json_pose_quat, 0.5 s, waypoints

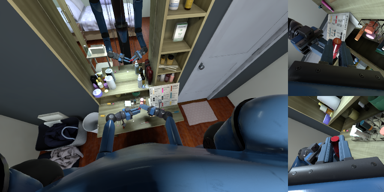R 455 -61 166, 60 79 -11, 46 -46 -76, 19. L 432 -24 139, 27 -90 -33, 84 39 -38, 18. Base. Camera 98 -13 893, 52 -10 -85, -19 -98 0
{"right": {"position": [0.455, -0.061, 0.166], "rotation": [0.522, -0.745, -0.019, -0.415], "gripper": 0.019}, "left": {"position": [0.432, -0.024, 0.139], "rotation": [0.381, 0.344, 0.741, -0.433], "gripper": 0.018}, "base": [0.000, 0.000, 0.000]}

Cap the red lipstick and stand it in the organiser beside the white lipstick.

{"right": {"position": [0.449, -0.055, 0.159], "rotation": [0.524, -0.749, -0.024, -0.406], "gripper": 0.000}, "left": {"position": [0.434, -0.027, 0.142], "rotation": [0.388, 0.338, 0.737, -0.438], "gripper": 0.000}}
